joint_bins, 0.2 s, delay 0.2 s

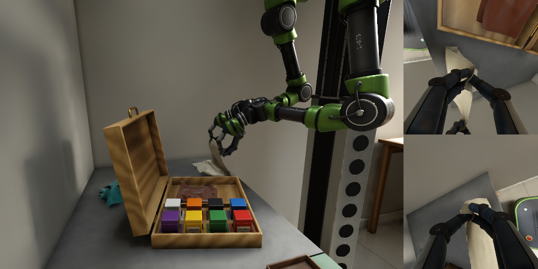R joints -20 -34 118 -61 -41 -128, 376 -247 131, 37 -35 -86, -91 4 -41, 0, tips 0 -5 146, 12 5 147, -12 5 147. L joints -57 -19 112 -54 -59 -100, 367 -29 130, 36 -18 -92, 93 9 34, 0, tips 0 3 146, 12 -8 147, -12 -6 147. Torso joints 758. Base. Camera 530 827 399, -8 -97 -22, -100 9 0

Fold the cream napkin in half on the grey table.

128 128 128 128 128 128 0 128 129 128 128 128 128 128 127 128 128 128 128 128 128 128 0 128 128 128 128 128 128 128 128 128 128 128 128 128
